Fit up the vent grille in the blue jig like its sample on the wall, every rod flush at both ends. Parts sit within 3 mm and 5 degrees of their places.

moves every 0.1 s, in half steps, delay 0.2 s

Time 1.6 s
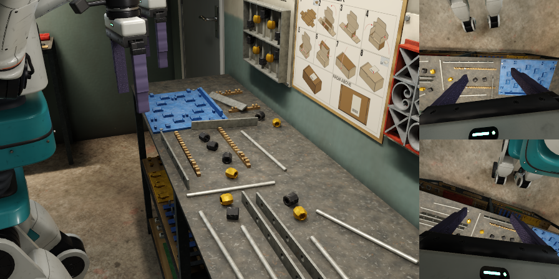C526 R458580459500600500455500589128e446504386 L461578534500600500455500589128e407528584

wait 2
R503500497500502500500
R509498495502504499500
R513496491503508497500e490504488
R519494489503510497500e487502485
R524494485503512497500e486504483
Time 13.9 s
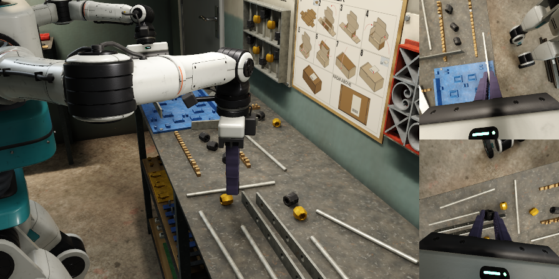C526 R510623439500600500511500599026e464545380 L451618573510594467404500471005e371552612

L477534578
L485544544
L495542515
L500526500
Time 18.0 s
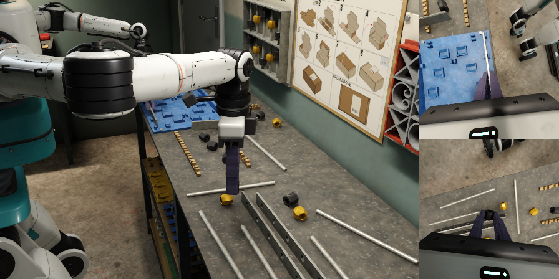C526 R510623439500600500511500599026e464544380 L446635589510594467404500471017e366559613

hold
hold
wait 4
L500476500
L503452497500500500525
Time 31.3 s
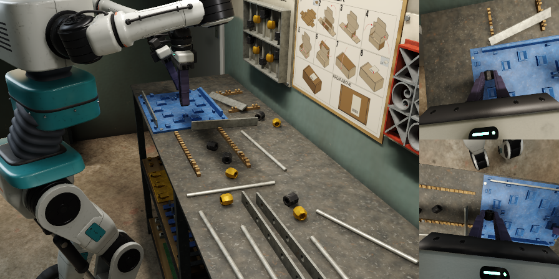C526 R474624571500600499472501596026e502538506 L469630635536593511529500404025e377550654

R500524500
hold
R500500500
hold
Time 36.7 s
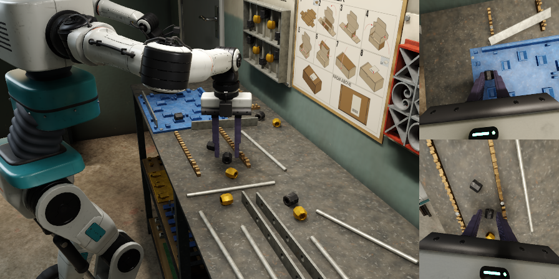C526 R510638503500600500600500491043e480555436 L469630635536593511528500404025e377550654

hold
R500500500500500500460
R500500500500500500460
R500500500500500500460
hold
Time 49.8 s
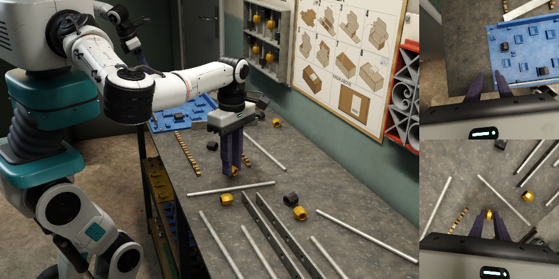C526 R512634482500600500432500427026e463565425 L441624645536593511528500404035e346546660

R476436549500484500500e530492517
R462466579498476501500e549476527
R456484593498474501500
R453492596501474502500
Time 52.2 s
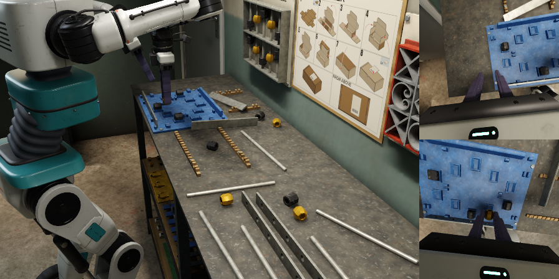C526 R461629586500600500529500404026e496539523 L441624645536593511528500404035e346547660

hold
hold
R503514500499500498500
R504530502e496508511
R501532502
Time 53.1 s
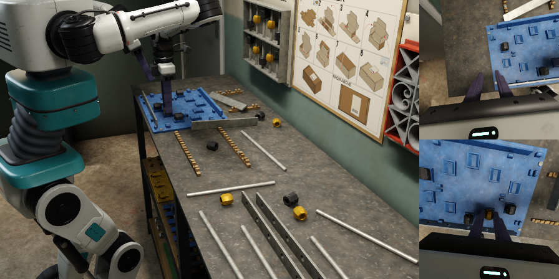C526 R461637586500600500529500404026e496542525 L441624645536593511528500404035e346547660

hold
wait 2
R501500502500500500511
hold
hold
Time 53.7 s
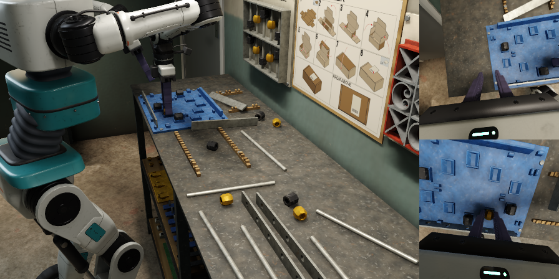C526 R461637586500600500529500404026e496542525 L441624645536593511528500404035e346547660

hold
hold
hold
R499500498
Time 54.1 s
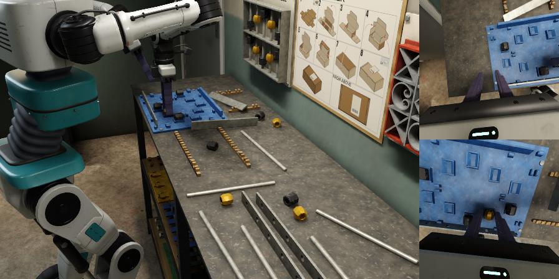C526 R462637586500600500529500404037e496542525 L441624645536593511528500404035e346547660

hold
hold
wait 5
R500478500
R502454496500502500506
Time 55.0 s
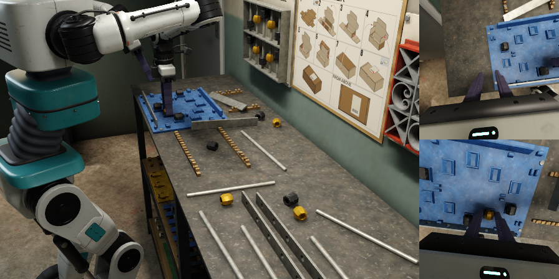C526 R461637586500600500529500404037e496542525 L441624645536593511528500404035e346547660

R510440481500508500500
R523440459500514500500
R538458436500524500500
R548480420500532500500
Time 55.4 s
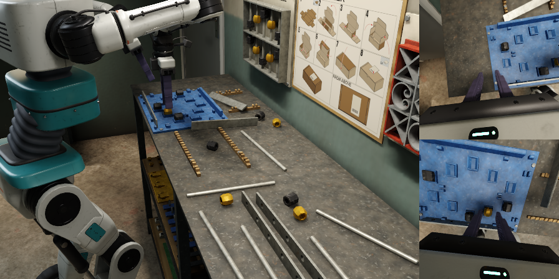C526 R463627583501600500525500403042e498536518 L441624645536593511528500404035e346547660

R552494413498534501500
R554496412498534501500e513498395
R554498412500534500500e504500394
R553500411499534498500e497506392
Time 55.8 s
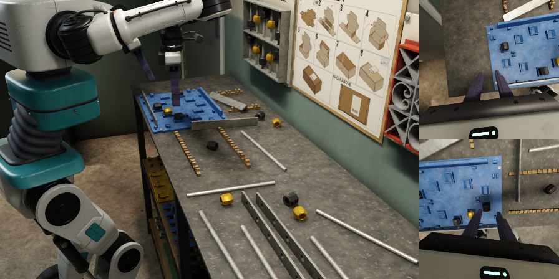C526 R474623566500600501502501400043e502534496 L441624645536593511528500404035e346547660

R553502411497534500500e490514396
R554502412497534500500
R554504412498534501500
R551506412498534501500
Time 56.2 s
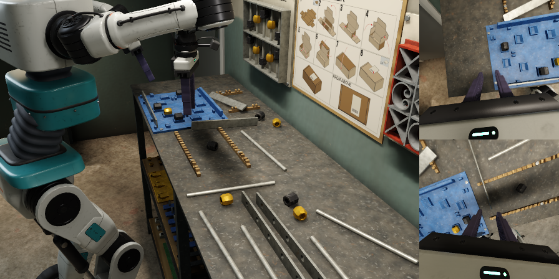C526 R485622546500600501476501403043e500537471 L441624645536593511528500404035e346547660

R552506416499532498500
R546508424499530498500
R531518447497520500500
R516528473497510500500
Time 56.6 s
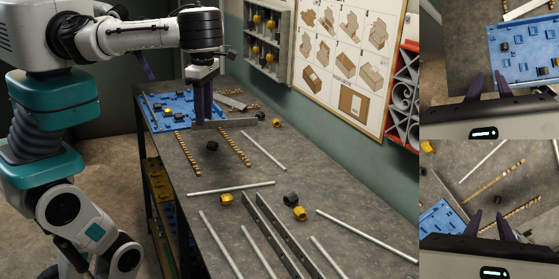C526 R497624527500600501452501412043e492546451 L441624645536593511528500404035e346547660

R506520492
R502506499
hold
hold
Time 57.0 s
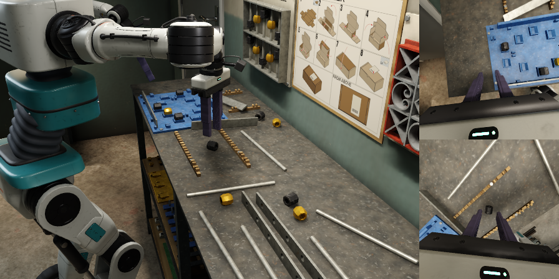C526 R500628522500600500446500416043e491547449 L441624645536593511528500404035e346547660

R500516503
R500534503
R500542500
R500542500500502497500
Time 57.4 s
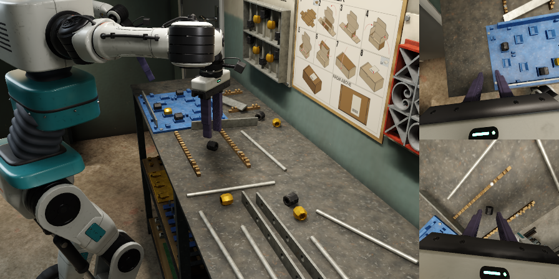C526 R500631522500600500446500416043e491548450 L441624645536593511528500404035e346547660

R500534500
R500526500500500500500
R500514500
hold
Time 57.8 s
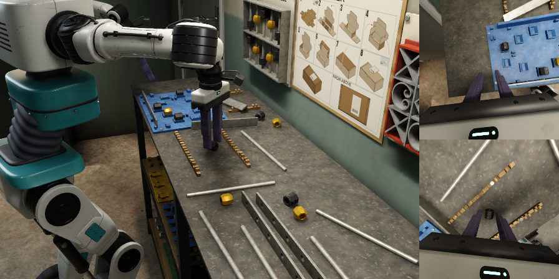C526 R500639522501600500445500416043e493549451 L441624645536593511528500404035e346547660

hold
R500500500500500500460
R500500500500500500460
R500500500500500500460
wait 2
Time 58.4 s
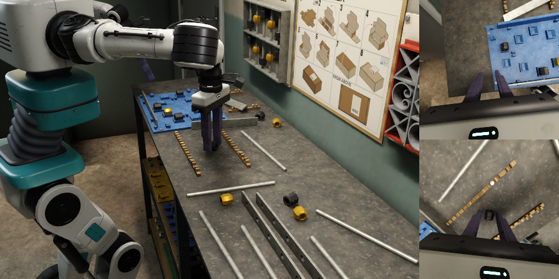C526 R500640522501600500446500416043e493549451 L441624645536593511528500404035e346547660

R500500500500500500475
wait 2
R500476500
R500450503
R498428510500496500500
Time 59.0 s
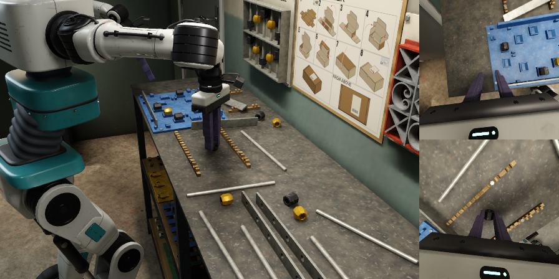C526 R500639522500600499445500416026e492549451 L441624645536593511528500404035e346547660

R494418524500490500500
R486438554500476500500
R479468583498462501500
R475488600498454501500e543462606
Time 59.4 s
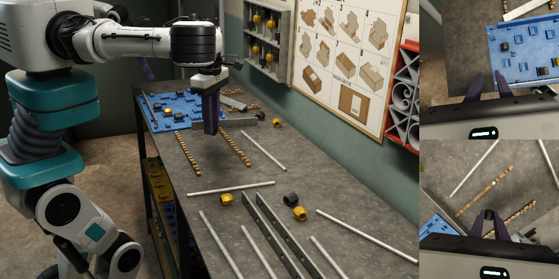C526 R499623526501600500450501413026e494545454 L441624645536593511528500404035e346547660

R476494604501454502500e533466606
R475498603503454500500e524478606
R475502603503454500500e516484605
R475502603503454500500
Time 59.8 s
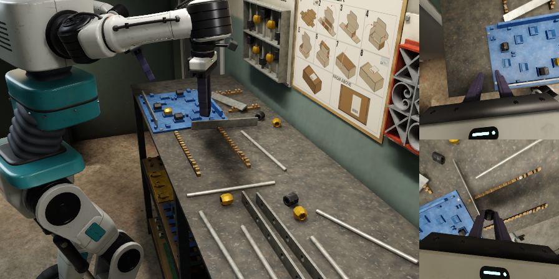C526 R493621548500600499482499402026e502538478 L441624645536593511528500404035e346547660

R475506600502454499500
R477518590502460499500
R483532575503466500500
R491542545501480502500
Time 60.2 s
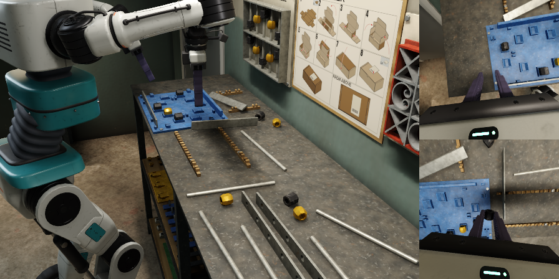C526 R488622570500600499517499401026e502537501 L441624645536593511528500404035e346547660

R499542514
R502526499502500499500
R500508497
hold
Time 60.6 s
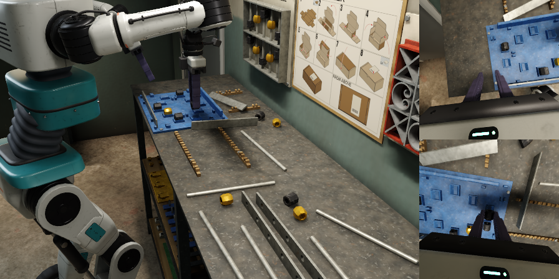C526 R486630578500600499529500404026e502542508 L441624645536593511528500404035e346547660

hold
R502514499
R502528499
R500532500
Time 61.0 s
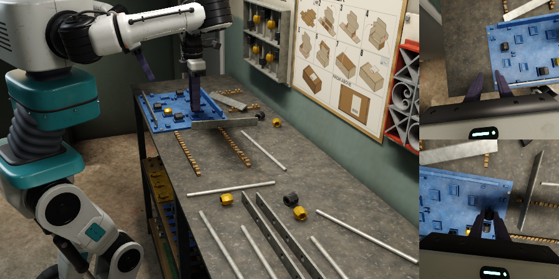C526 R486631578500600500529500404026e502542508 L441624645536593511528500404035e346547660

R500524500501502502500
R500512500
R500504500500500500500
hold
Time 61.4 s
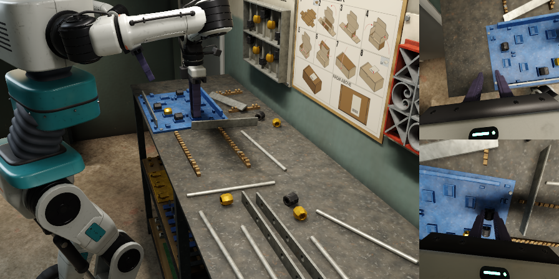C526 R486637577500600500528500404026e502545508 L441624645536593511528500404035e346547660

hold
R500500500
hold
hold
hold
R500500500500500500511
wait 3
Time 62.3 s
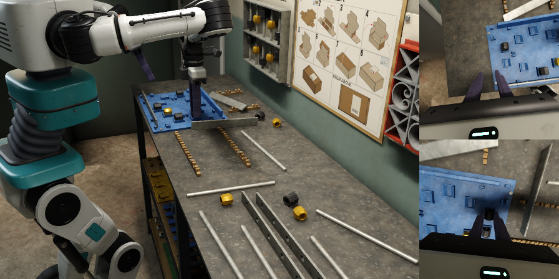C526 R486637577500600500528500404026e502545508 L441624645536593511528500404035e346547660

hold
hold
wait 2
R500476500
R502452496500500500506
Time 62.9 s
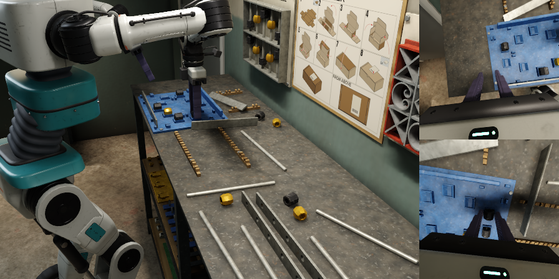C526 R486637577500600500528500404037e502545508 L441624645536593511528500404035e346547660

R505438475
R509440445
R515460419
R515482400
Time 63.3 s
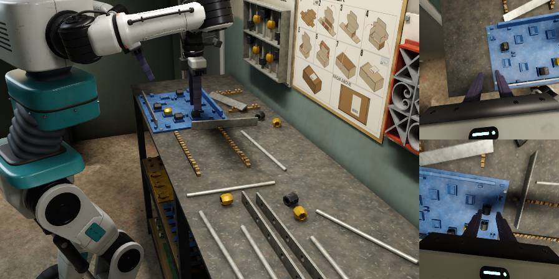C526 R487625572500600500528500404043e503540500 L441624645536593511528500404035e346547660

R517494394498498501500
R519494392
R519496392e476510389
R517496394e468516391
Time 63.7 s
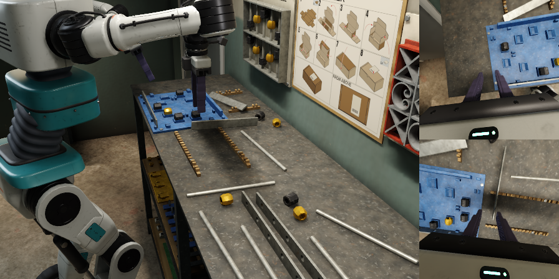C526 R491622549500600501529501404043e502541476 L441624645536593511528500404035e346547660

R517496394e458526389
R519498392
R519498392
R519500392
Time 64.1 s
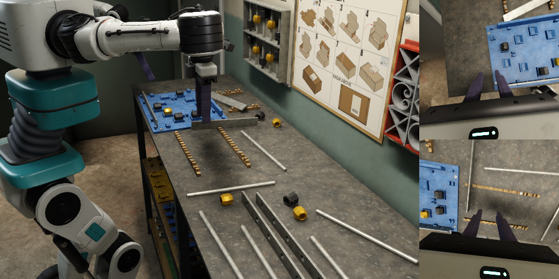C526 R495621526500600501529501404043e492546451 L441624645536593511528500404035e346547660

R519500392
R519502392499498498500
R519502392e411550436
R519504392e414552452
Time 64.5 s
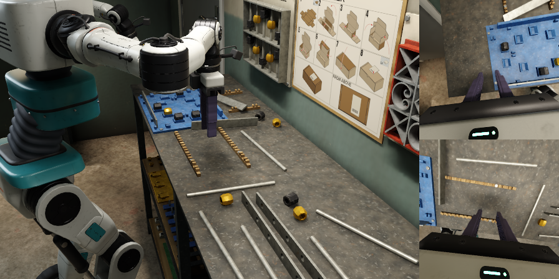C526 R498621502500600501530501405043e474557431 L441624645536593511528500404035e346547660

R521504392
R519506392
R519508392
R519506392497500500500e437500478
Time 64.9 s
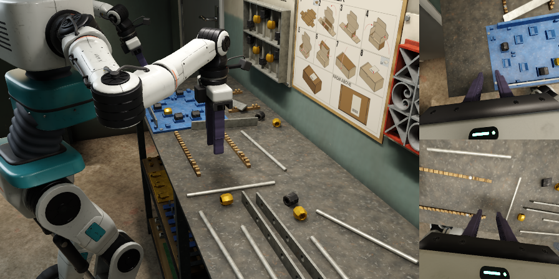C526 R502622479500600501530501405043e455567421 L441624645536593511528500404035e346546660

R518504395e447498484
R518506404
R512520434
R506528466
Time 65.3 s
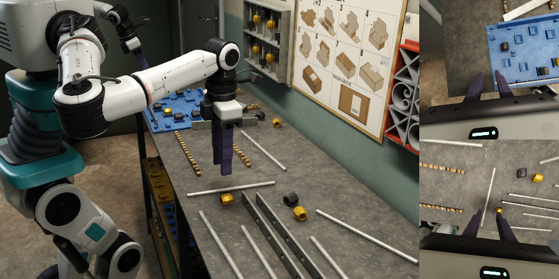C526 R506624456500600501530501405043e443567417 L441624645536593511528500404035e346547660

R502520487
hold
hold
R501500502
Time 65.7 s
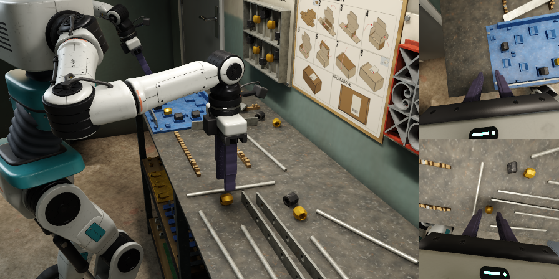C526 R507628452500600500530500405043e440567417 L441624645536593511528500404035e346547660

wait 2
R501516502
R503532503500498500500e501506502
R501540502e501508502
R500540500e498506501
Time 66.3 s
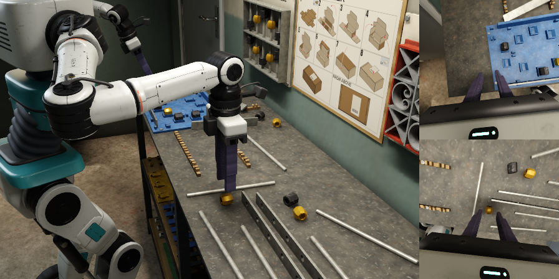C526 R507630452500600500530500405043e441568417 L441624645536593511528500404035e346547660

R500534500
R500526500
R500514500
R500504500
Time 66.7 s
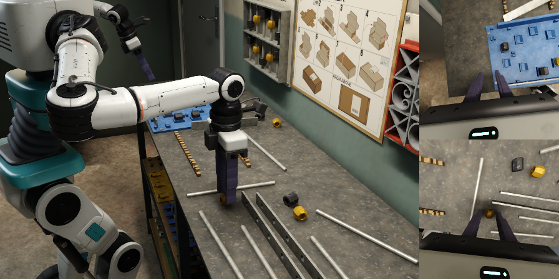C526 R507638452500600500531500405043e441568417 L441624645536593511528500404035e346546660

hold
R500500500500500500460
R500500500500500500460
R500500500500500500460
hold
